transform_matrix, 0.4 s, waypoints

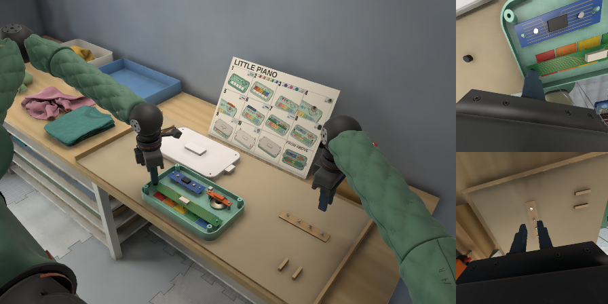R 725 -314 130, 0 0 -100, -100 -6 0, 22. L 536 147 61, 0 0 -100, -45 -89 0, 0. Camera 33 -596 802, 60 54 -59, 67 -74 1
right matrix: 0.062 -0.998 0.001 0.725 -0.998 -0.062 0.003 -0.314 -0.003 -0.001 -1.000 0.130; gripper: 0.022
left matrix: 0.893 -0.450 0.004 0.536 -0.450 -0.893 0.004 0.147 0.002 -0.005 -1.000 0.061; gripper: 0.000

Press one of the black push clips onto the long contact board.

right matrix: 0.062 -0.998 0.000 0.726 -0.998 -0.062 0.003 -0.314 -0.003 -0.001 -1.000 0.130
left matrix: 0.893 -0.449 0.000 0.536 -0.449 -0.893 0.001 0.146 -0.001 -0.001 -1.000 0.064
